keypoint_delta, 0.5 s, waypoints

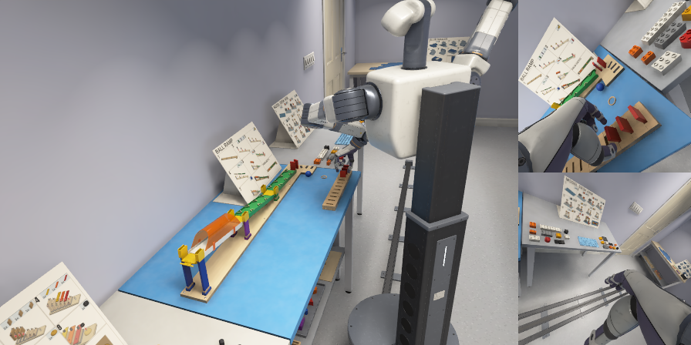R 809 509 1730, 0 100 0, -33 0 94, 96, tips 15 -12 123, 21 106 124, 4 106 125, -13 107 122, -28 104 102. L 338 783 1649, -7 99 -16, 92 0 -40, 23, tips 15 -20 124, 15 -74 126, 6 -43 74, -10 -40 66, -21 -39 59. Base. Camera 842, -4 42 91, 100 9 0

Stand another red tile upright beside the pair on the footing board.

R500500500 L499507499505501500496501503t500500500i500500500m500500500r500500500l500500500 B500500500
